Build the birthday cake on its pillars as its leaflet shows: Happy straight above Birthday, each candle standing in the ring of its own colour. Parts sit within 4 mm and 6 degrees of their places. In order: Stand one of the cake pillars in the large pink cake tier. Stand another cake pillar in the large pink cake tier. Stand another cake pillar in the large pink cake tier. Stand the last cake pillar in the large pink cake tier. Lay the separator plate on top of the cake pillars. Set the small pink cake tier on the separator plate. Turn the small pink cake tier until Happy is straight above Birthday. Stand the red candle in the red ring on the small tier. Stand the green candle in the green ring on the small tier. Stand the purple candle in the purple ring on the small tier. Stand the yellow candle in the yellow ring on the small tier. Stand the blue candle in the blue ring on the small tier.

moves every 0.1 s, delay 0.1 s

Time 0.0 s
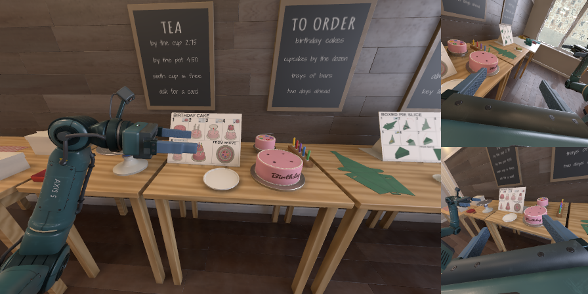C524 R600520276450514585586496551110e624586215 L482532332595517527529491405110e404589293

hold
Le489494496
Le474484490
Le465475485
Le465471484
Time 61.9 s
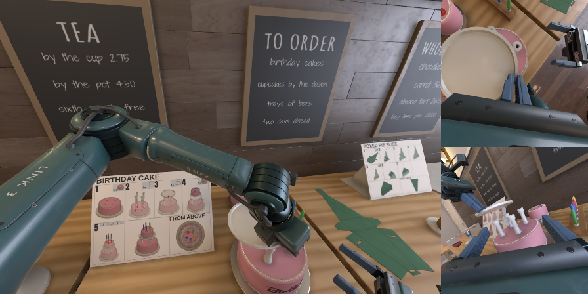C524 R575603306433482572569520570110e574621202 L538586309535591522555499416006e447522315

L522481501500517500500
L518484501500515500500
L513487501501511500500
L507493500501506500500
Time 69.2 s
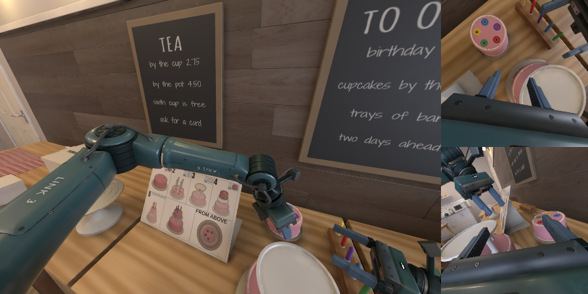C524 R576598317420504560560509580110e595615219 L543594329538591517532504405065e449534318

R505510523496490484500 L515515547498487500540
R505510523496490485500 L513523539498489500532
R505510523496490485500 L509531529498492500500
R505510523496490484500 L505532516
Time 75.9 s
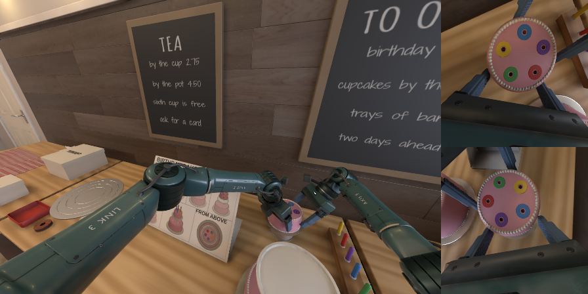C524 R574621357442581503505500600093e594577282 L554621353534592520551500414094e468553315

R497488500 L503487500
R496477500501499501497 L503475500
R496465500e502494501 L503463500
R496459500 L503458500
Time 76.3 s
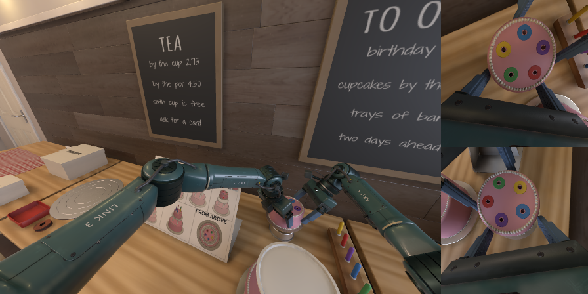C524 R574613357442581503504500600092e595576282 L554614353534592520551499414093e467549316

R496454501 L503453501
R496454500 L503453500
R496454500500500501500 L504453500501501499497
R496457500 L504456500
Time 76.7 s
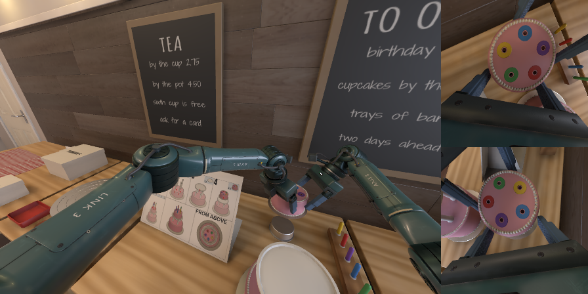C524 R574595358442581503505500600092e596569283 L554595354534592520551500414093e466539315

R496464500 L504464500
R496474500 L503474500
R496485500500499501497e501491501 L503485500
Re502495500 L503493500
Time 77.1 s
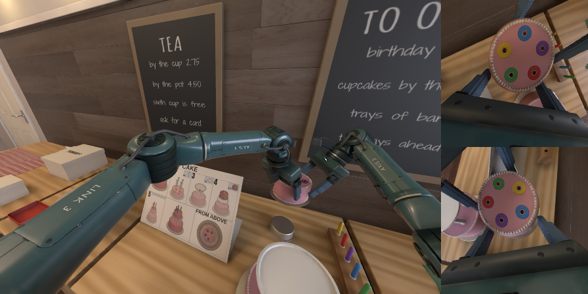C524 R574584358442582503505500600091e597563285 L555585354534592520551500414092e466534315

hold
hold
L503497500501500499497
hold
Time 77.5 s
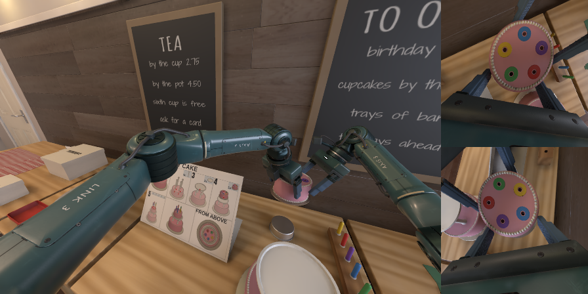C524 R574584358442582503505500600091e597563285 L555584354534592520551500414092e467534315

hold
hold
B498501496
B491503487
R496497499501499502497 B481506472
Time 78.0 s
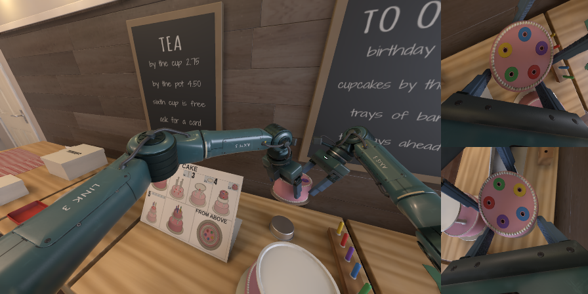C524 R574584358442582503505500600090e597563285 L555584354534592520551500414091e467534314

L503497497501501498500 B471509458
B463512445
R496497498500499501500 B457515436
L502497499 B454517429
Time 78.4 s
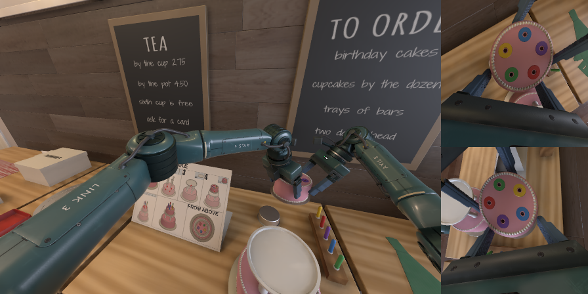C524 R573584358442581503505499600090e597563280 L555584354534592520551499414091e468534313

B452518426
L502497499501501499497 B451518426
B453517430
B458515436
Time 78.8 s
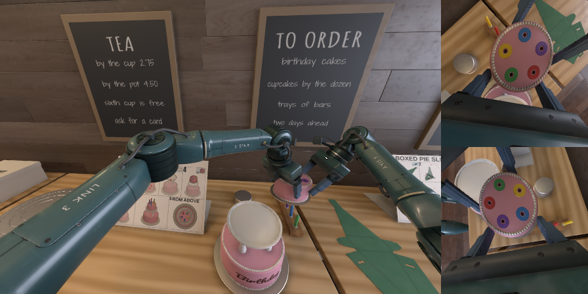C524 R573584358441581503505499600089e597563285 L555584354534592520551500414090e466534315

B464512445
B472509457
L502499501 B481506471
B491503486
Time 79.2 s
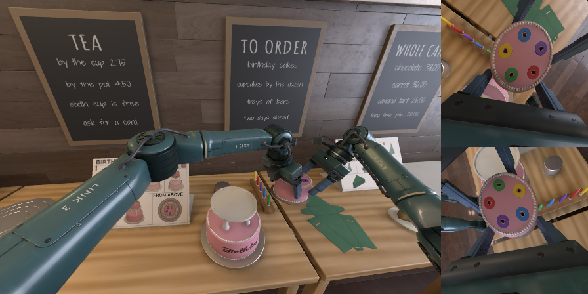C524 R573584358441581503505499600089e597563285 L555584354534592520551500414090e466534315

hold
hold
hold
hold
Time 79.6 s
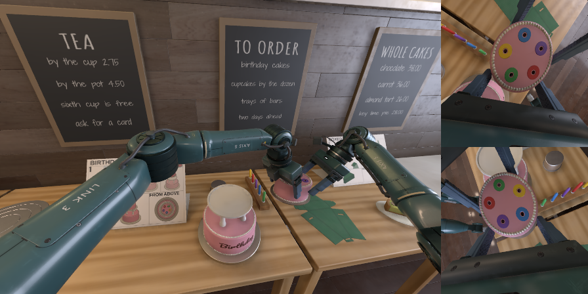C524 R573584358442581503505499600089e597563284 L555584354534592520551500414090e466534314

R491497498500502501497 L496497500500503499500
R485498498500505500500 L490498501500507499500
R478499496500509500500e510513490 L483498502500510499500
R473499495501511501500 L478498502501512499500
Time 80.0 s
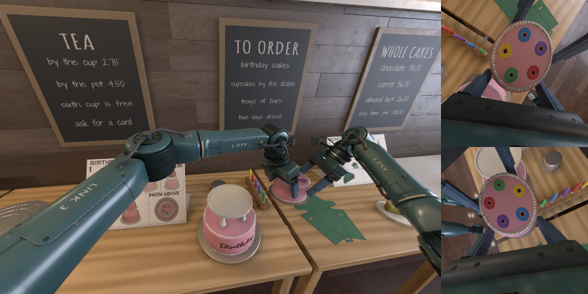C524 R571584357442581505509500600089e598565284 L552584354535592518547499412089e464534315

R470499494501513501500 L475498502500514498500
R468499494501513501500 L473498503500515498497
R467499494500514501500 L473498504500515499500
R467499494500514501500 L474498503500515499500
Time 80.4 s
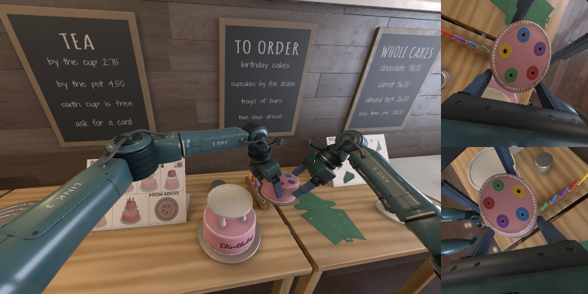C524 R561584355445581517528499596089e602572279 L541584355538592511530499405089e453536318

R467498494501514501500 L474498503500515498500
R467498494501514501500 L474498503500515498500
R466499495501513501500 L474498503500515499500
R467499495501513501500 L475497503500515499500
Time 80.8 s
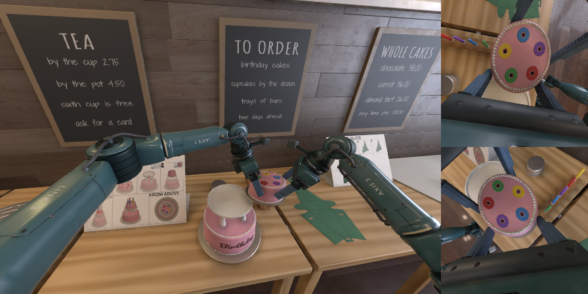C524 R548584353449581528548499588088e601577277 L529585357540592503508499400088e443539319

R466499495501514501500 L475497503500515499500
R466499495501514501500 L475498503499515499500
R466498495501514501500e482507508 L475498503499515498500
R466498496501514500500 L476498503500515498500
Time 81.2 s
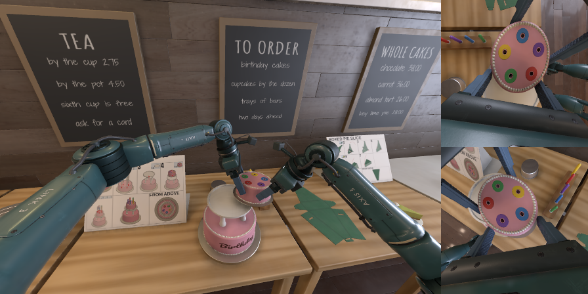C524 R535584351456581539566499575088e597580278 L518585359539592494487499401088e436541318

R465498496501514500500 L476498503500515499500
R466499496501513501500 L477498502499515499500
R468498496501512501500 L479498502499514499500
R471499497501511501500 L481499501499512499500
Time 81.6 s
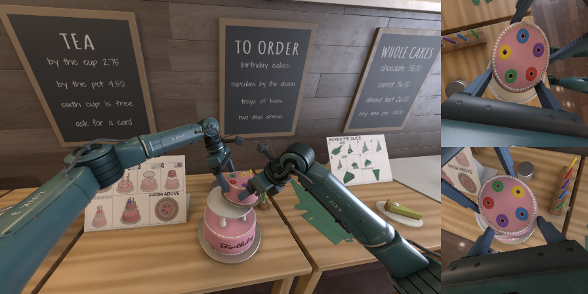C524 R521585349467581548582499558088e587582283 L505585361536592485463499407088e431543318

R477502498502508501500 L486502500500509498500
R485505499501505501500 L493505499500506498500
R492503500 L498504499
hold
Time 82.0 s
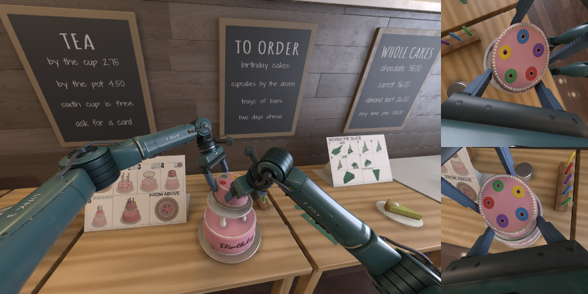C524 R514587348473581551588499548088e582583285 L500587362535592481453500412088e429544318

R498498501501499501497
hold
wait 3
R498499501500500499500 L502502497498501498500
R498501501498499498500 L502505498496501497500
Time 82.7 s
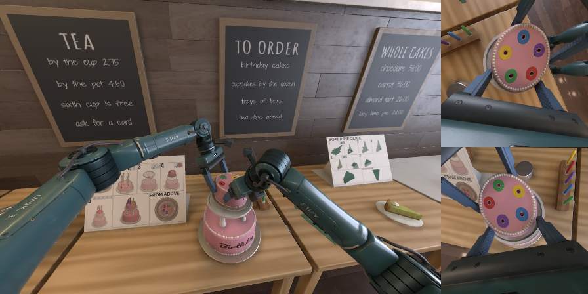C524 R513587348472581551588500548087e582583285 L499587362535592481453500412089e429544318

R498503501 L502506498
R498504501 L502505498
R498504501 L502504497
R498504501 L502504497
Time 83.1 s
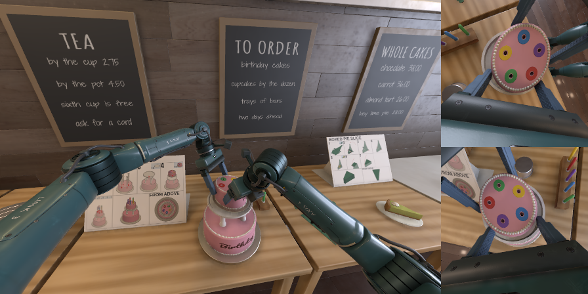C524 R513589348474584549587499549087e581583285 L499590362537590478453498412089e430546318

hold
hold
hold
R499500501501500500523 L502501498499500499521
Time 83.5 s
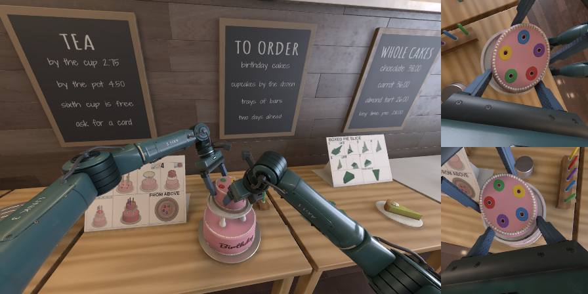C524 R513590348474583549587499549087e581583285 L499591362537590478453498412089e430547318

R500500500 L501501499
R501500498 L498500501
R502500496 L496500502
hold
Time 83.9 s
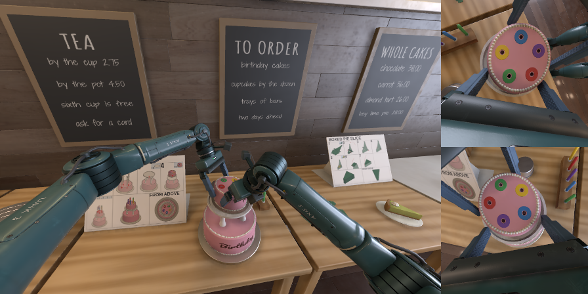C524 R513590347474583549587499549110e581583285 L499591362537590477453497412107e430547318

hold
hold
hold
R503499496501497501500 L496497502502500501500
R505498493502494503500 L493494503504498501500
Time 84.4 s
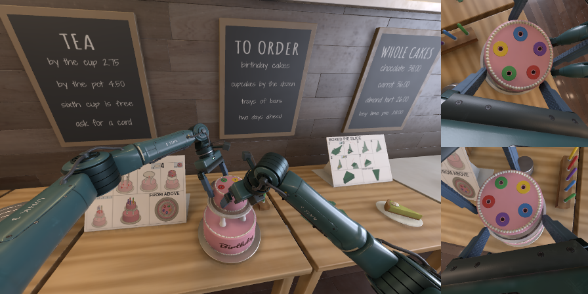C524 R513590347474583549587499549110e582583284 L499591362538590477453498412110e429547318

R507498496502489503500 L494495499502492499500
R507499502501484502500 L496499495499486497500
R507500505500482501500 L497501493498483496500
R506500506500481501500 L497501493498482495500
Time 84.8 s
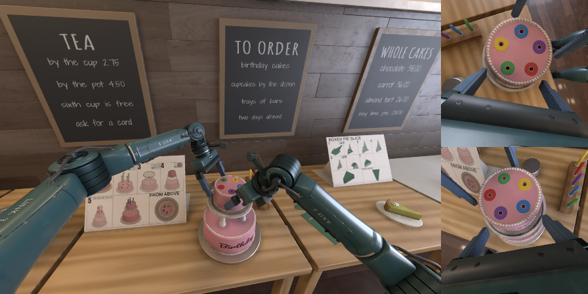C524 R516589346462581545577500564110e588584281 L496589361542590485466500406110e420547315

R506500506500481501500e504497500 L498501492499483495500
R505500507500481501500e501497501 L498501492499483495500e475500490
R505500507501481501500e500495503 L498501492499483495500
R505500507501481500500e499494504 L499500493500483495500
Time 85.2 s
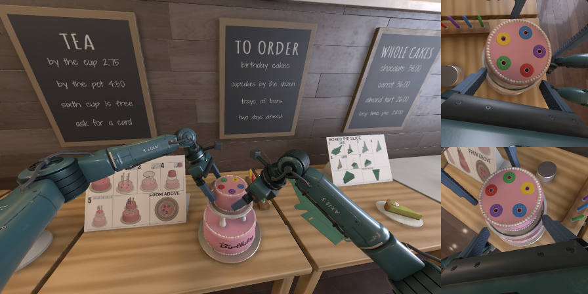C524 R519589348450580533556501583110e590582281 L495590358551586496491500400110e410548311

R504500508500481500500 L500501492500483495500
R503500508500481501500 L500501492500482495500
R503500508500481501500 L500501492501483495500
R503500508500481501500 L501500492501483495500
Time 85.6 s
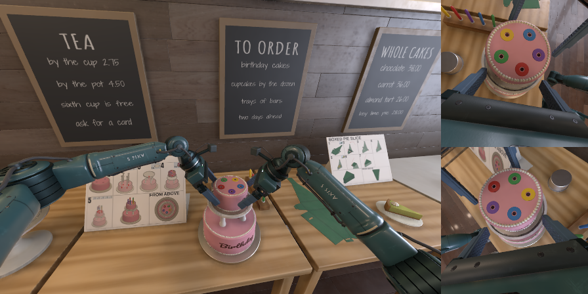C524 R520589351443580520534501594110e588580284 L495590355556583508514500401110e404548308

R502500508500481501500 L502500493501486495500
R501500508501482501500 L502501496500489496500
R500500509501481501500 L505506499500494498500
R500500509500482500500 L508511502500498499500
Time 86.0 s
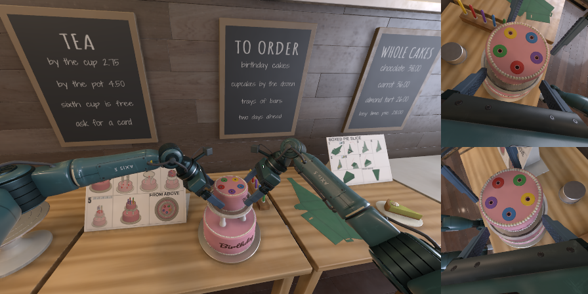C524 R521589355438578502503500600110e581572290 L496590353558578522535500406110e399548304

R501499508501484501500 L507509502
R501500506502488501500
R496506502501493501500 L500500500
R491511499
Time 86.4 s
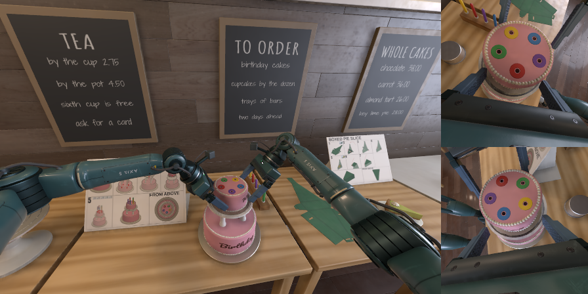C524 R521589358438578490482499598110e574566294 L498593353559578522536500407110e400549305

R492510499
hold
hold
R501500500501501500497 L500500500500500500497
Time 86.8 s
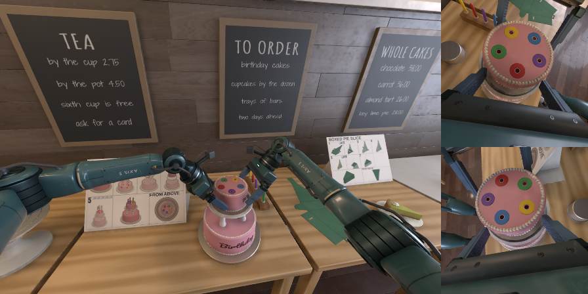C524 R518593358438578489481499598110e573567294 L498593353559578522536500407110e400549305

R500500500
R499500500500500500497 L501500500500500500497
hold
R500500500500500500497 L501500500500500500497
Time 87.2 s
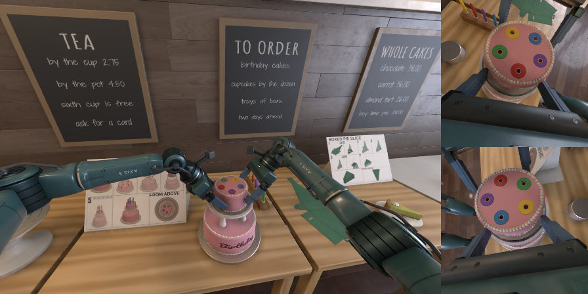C524 R518593358438578490482498598104e574567293 L498593353559578522536500407104e400549305

hold
R500500500500500500497 L501500500500500500497
hold
R499500500500500500497 L501500500500500500497
R499500500500500500497 L501500500500500500497
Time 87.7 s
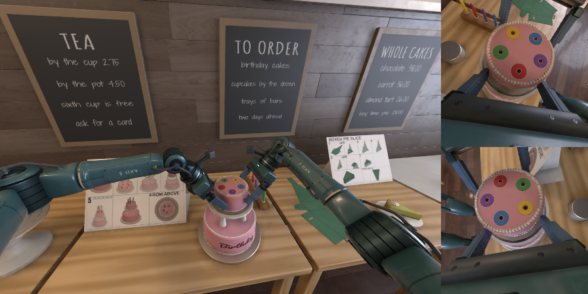C524 R518593358438578490482498598100e574567293 L498593353558578522536500407100e400549306

R498500499500500500497 L502500500500500500497
R498500499500500500497 L502500500500500500497
R498500499500500500497 L502500500500500500497
R498500500500500500497 L502500500500500499497
R498500500500500500497 L502500500500500499497
R498499500
R498496499 L502496500
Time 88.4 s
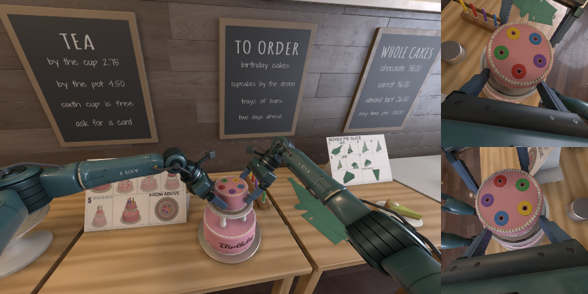C524 R518593358439578490482498598098e574567294 L498593353558578522536500407097e400549306

R497492499500500501500 L503492501
R497489500500500501497 L503489501501500500497
R497488499 L503488501
R497492499
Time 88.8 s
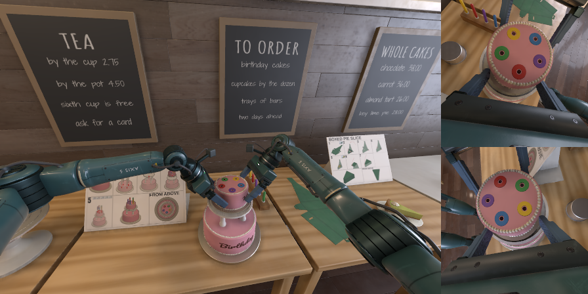C524 R518591358439578490482499598097e573566294 L498591353558579522536500407096e401548306

L503495500
L503497500500500498497
R497498499
R497498499500499501497
